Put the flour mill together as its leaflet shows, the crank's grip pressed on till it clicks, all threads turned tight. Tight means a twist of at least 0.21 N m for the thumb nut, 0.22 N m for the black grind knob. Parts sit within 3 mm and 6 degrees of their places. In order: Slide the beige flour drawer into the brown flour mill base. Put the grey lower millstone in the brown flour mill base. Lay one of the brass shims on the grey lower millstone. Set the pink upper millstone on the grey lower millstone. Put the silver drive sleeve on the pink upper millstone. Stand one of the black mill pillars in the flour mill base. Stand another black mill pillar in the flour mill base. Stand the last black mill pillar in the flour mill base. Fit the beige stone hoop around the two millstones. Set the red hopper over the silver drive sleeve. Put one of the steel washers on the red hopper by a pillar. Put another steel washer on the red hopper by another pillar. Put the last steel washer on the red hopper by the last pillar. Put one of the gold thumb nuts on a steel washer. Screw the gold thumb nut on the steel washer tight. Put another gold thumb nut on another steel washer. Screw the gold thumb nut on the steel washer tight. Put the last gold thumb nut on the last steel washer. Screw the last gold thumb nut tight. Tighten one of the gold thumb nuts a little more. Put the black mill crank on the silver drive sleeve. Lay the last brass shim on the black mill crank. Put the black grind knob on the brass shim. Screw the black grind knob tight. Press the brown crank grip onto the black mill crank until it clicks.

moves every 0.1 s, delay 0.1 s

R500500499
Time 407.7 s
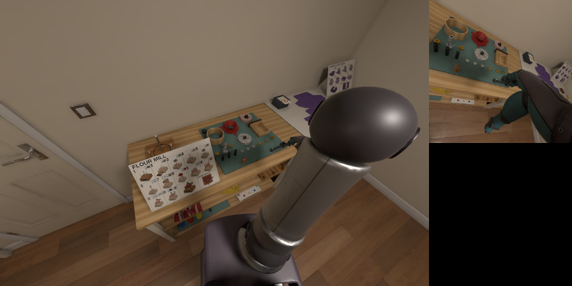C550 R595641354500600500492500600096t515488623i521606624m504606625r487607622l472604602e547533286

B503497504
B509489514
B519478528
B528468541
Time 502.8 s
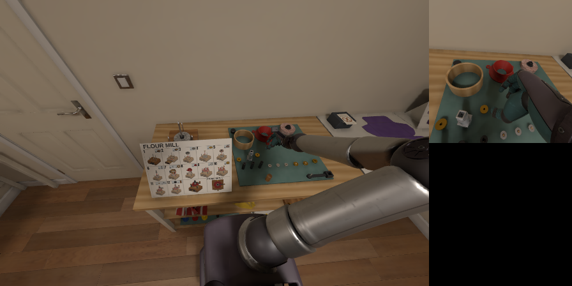C549 R582656378464591518543499590024t515520624i515574625m506544574r490540566l479539559e592550277

R567522485501513500500
R567522485501513500500
R567523485500513501500
R567523486500513501500
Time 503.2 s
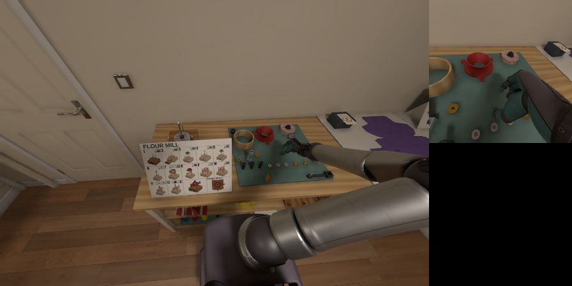C549 R601662374466591523554499584024t515520624i515574625m506544574r490540566l479539559e598555274

R566522486500513501500
R566522486500513500500
R564521486500512500500
R557519487500511500500
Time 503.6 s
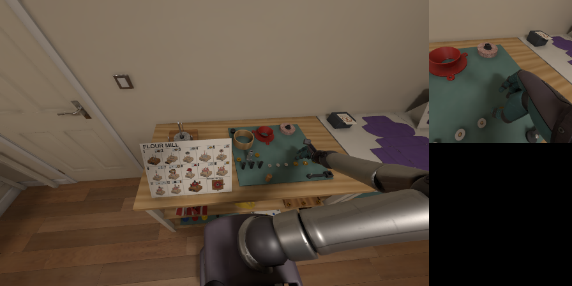C549 R623670370468591528566500575024t515520624i515574625m506544574r490540566l479539559e606564270

R546516489500509500500
R532511492500507500500
R518506495
hold
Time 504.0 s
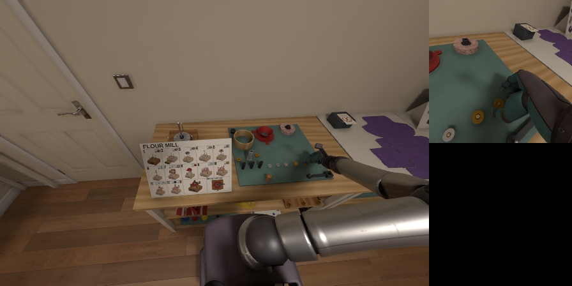C549 R638675367471591531573500568024t515520624i515574625m506544574r490540566l479539559e611571268

hold
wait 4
R498499500
R496499500
hold
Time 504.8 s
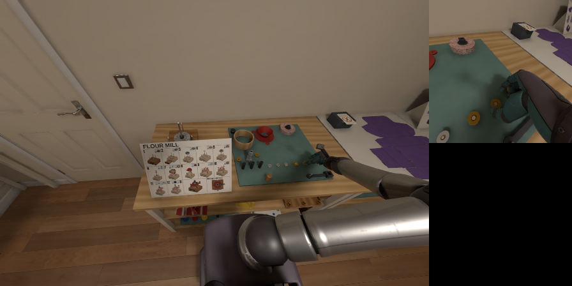C549 R639675367471591531573500568024t515520624i515574625m506544574r490540566l479539559e611571268

R497499500
hold
hold
R499507499
R499515498501500499500
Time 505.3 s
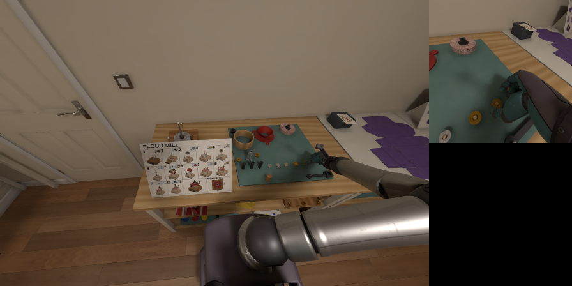C549 R638675367471591531573500568024t515520624i515574625m506544574r490540566l479539559e611571269

R499520498
R499518498
R499512499
hold
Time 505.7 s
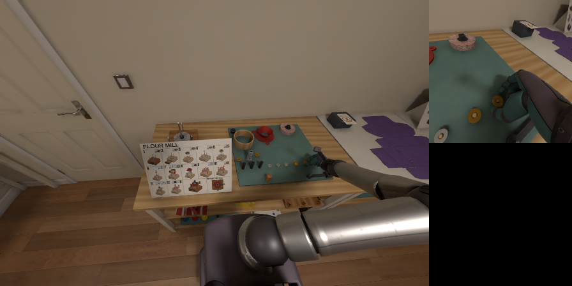C549 R638680367472591532573499568024t515520624i515574625m506544574r490540566l479539559e613574269

hold
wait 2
R500499498
R500499498499500501500t500505500i500495500
hold
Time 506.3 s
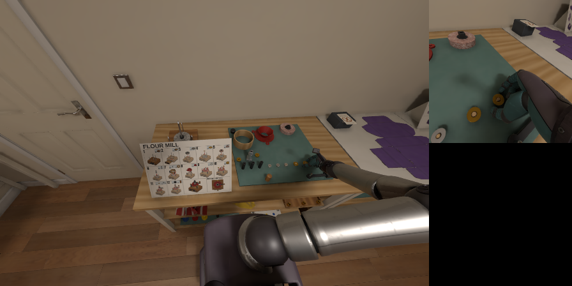C549 R638682367472591532573499568024t515520624i515574625m506544574r490540566l479539559e614575270

Rt500505500i500495500
Rt500504500i500495500
Rt500504500i500495500
Rt500504500i500495500
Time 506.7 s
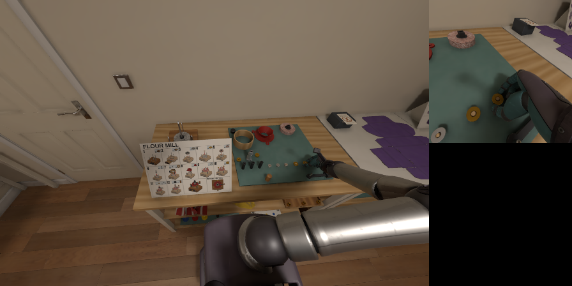C549 R639682366471591531573500568016t515526624i515568625m506544574r490540566l479539559e614575269

Rt500501499i500498499
Rt500506498i500494498m500500499r500500499l500500499
R499499499t501509498i501492498m500500497r500500497l500500497
R499496499l501500497
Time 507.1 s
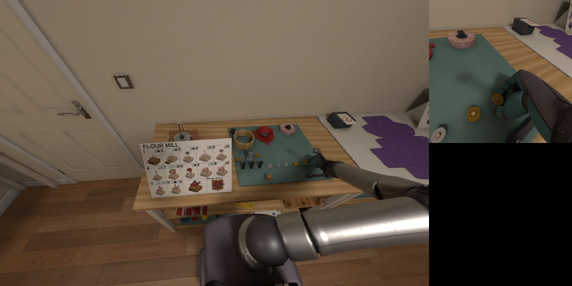C549 R639682366471591531573500568013t515526624i515566625m506544574r490540566l479539559e614575270

R499492499m500500497r500500497
R499488499t500508498i501492498m500500497r500500497l501501497
R499487499m500500497
Rm500500497r500500497
